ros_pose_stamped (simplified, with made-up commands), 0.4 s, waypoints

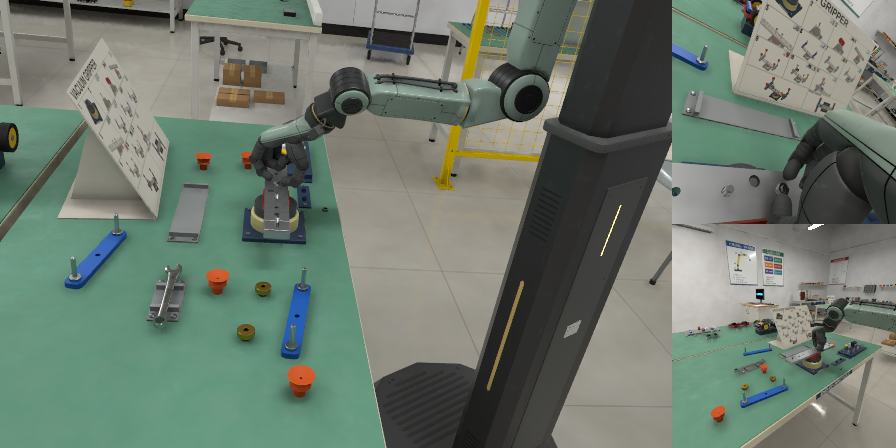R 327 411 888, 4 1 -100, 88 48 4, 9, tips 22 37 129, 23 76 131, 8 53 89, -13 49 79. Base. Camera -645 1004 1432, 69 -54 -48, -56 -82 11
pose: {position: {x: 0.3270, y: 0.4110, z: 0.8883}, orientation: {x: 0.509, y: 0.861, z: 0.013, w: 0.015}}
gripper: {position: 0.0088}
thumb: {thumb_x: 0.0224, thumb_y: 0.0365, thumb_z: 0.1286}
index: {index_x: 0.0235, index_y: 0.0760, index_z: 0.1305}
middle: {middle_x: 0.0083, middle_y: 0.0528, middle_z: 0.0890}
ring: {ring_x: -0.0133, ring_y: 0.0486, ring_z: 0.0794}
base: {forward: 0.0000, left: 0.0000, turn_left: 0.000}

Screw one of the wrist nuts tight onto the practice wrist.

pose: {position: {x: 0.3280, y: 0.4134, z: 0.8880}, orientation: {x: 0.287, y: 0.958, z: 0.018, w: 0.006}}
gripper: {position: 0.0095}
thumb: {thumb_x: 0.0226, thumb_y: 0.0360, thumb_z: 0.1286}
index: {index_x: 0.0236, index_y: 0.0765, index_z: 0.1303}
middle: {middle_x: 0.0083, middle_y: 0.0524, middle_z: 0.0888}
ring: {ring_x: -0.0133, ring_y: 0.0486, ring_z: 0.0788}
